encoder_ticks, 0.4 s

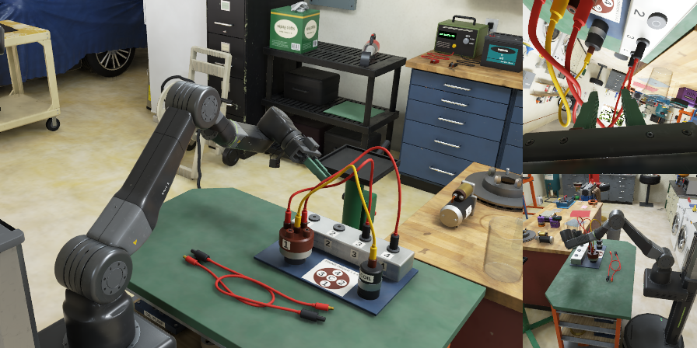R joints -7 59 55 -60 93 90, 704 -150 229, -15 -89 -44, 91 6 -42, 31. Torso joints 521. Base. Camera -503 -879 904, 71 56 -43, 63 -78 2
1971,2719,2669,1365,3108,3075,31,521,0,0,2048

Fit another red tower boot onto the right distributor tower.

1936,2614,2845,1298,3082,2890,31,521,0,0,2048
